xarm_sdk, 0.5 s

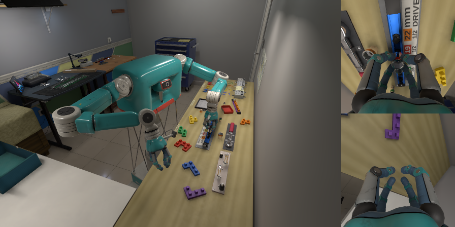R 424 -404 168, 45 -13 -88, 20 -95 24, 22, tips 0 -18 123, 17 0 123, 0 17 123, -18 0 123. L 406 93 63, 0 0 -100, -58 -81 0, 19, tips 0 16 122, 16 0 122, 0 -17 122, -16 0 122. Base. Camera 775 -812 745, -51 68 -52, 80 59 -2
right.set_servo_cartesian([424.3, -404.0, 167.8, 164.9, -23.7, 17.9])
right.set_gripper_position(146)
right.move_thumb(0.0, -17.6, 123.0)
right.move_index(17.3, 0.0, 123.1)
right.move_middle(0.0, 17.5, 123.4)
right.move_ring(-18.0, 0.0, 123.4)
left.set_servo_cartesian([405.8, 93.4, 62.6, -179.9, -0.2, -35.5])
left.set_gripper_position(131)
left.move_thumb(0.0, 15.7, 122.4)
left.move_index(16.2, 0.0, 122.5)
left.move_middle(0.0, -17.2, 122.2)
left.move_ring(-16.5, 0.0, 122.3)
base.move(0.0, 0.0, 0.0)

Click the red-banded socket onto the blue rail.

right.set_gripper_position(150)
right.move_thumb(0.0, -17.2, 122.7)
right.move_index(17.4, 0.0, 123.2)
right.move_middle(0.0, 17.4, 123.4)
right.move_ring(-17.9, 0.0, 123.6)
left.set_servo_cartesian([404.5, 93.0, 60.5, -179.7, -0.1, -28.8])
left.set_gripper_position(30)
left.move_thumb(0.0, -2.5, 112.3)
left.move_index(-13.7, -3.0, 101.5)
left.move_middle(2.0, 11.8, 103.2)
left.move_ring(13.5, -3.0, 101.3)
